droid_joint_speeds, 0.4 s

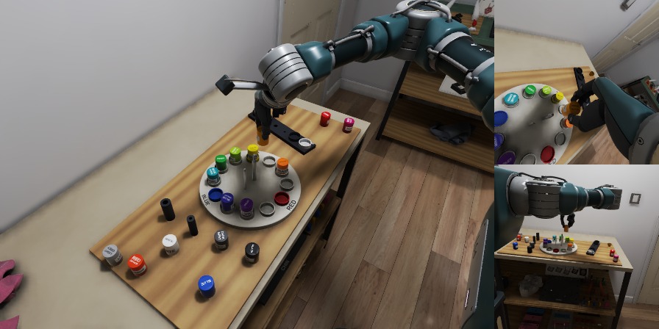R joints 92 47 -93 116 58 -105 115, 522 -179 180, 0 1 -100, 65 -76 -1, 22, tips 15 27 124, 24 65 126, 5 64 125, -10 43 56, -22 42 51. Torso joints 696. Base. Camera 233 289 609, 42 -57 -71, -82 -58 -1

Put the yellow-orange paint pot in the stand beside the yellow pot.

[-0.19, 0.19, -0.19, -0.10, -0.25, 0.29, 0.02, 0.92, 0.000, 0.000, 0.000, 0.000, 0.000, 0.000, 0.000, 0.000, 0.000, 0.000, 0.000, 0.000, 0.000, 0.000, 0.000, -0.015, 0.000, 0.000, 0.000]
